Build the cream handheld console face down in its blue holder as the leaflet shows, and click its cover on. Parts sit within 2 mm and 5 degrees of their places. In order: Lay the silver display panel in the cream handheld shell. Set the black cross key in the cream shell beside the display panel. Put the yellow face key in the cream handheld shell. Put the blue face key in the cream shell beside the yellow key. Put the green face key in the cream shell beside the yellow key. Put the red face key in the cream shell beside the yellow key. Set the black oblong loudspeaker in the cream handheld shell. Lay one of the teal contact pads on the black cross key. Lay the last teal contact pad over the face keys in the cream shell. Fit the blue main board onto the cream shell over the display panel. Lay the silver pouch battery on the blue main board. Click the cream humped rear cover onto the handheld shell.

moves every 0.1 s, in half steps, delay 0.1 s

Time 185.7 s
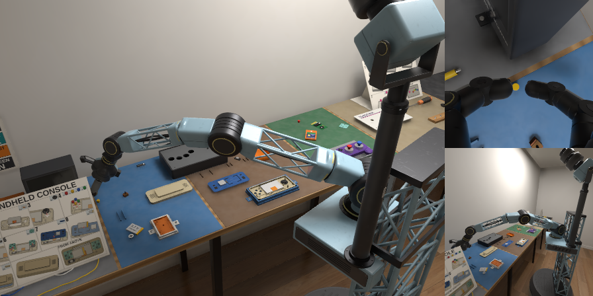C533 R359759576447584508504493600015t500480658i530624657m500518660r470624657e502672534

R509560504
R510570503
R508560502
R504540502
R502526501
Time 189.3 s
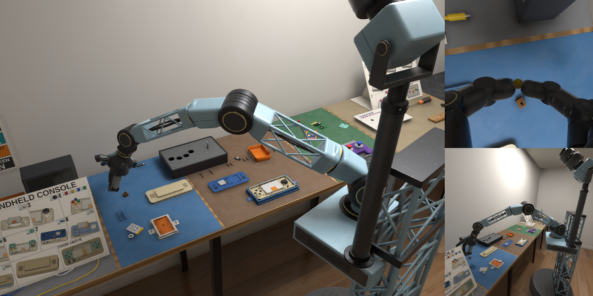C533 R381753577454589507473479594006t500483658i530612667m500513660r470612667e513649536

R598498500527456500500
R591500499528458507500
R604500501531452500500
R622498501537442489500
R629498500536436480500
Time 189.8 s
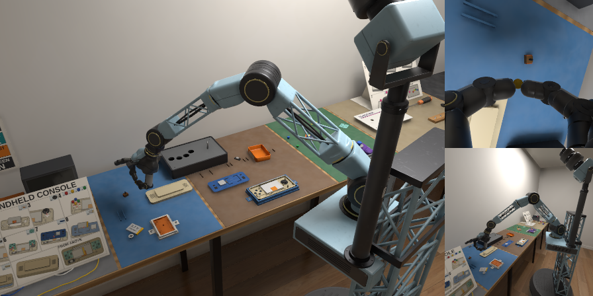C533 R408752577452587511438457566006t500483658i530612667m500513660r470612667e530626539

R628498502535434477500
R623500502533432474500
R623500502531430473500
R623498502529430472500
R623498503527430471500
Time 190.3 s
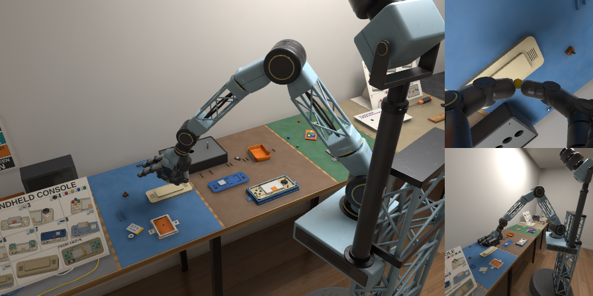C533 R441752578460591514409459502006t500483658i530612667m500513660r470612667e549611543

R618498504523432467500
R616500503520434463500
R612498503518434458500e541480502
R612498503517434455500e532484498
R610498502512436452500e526488501
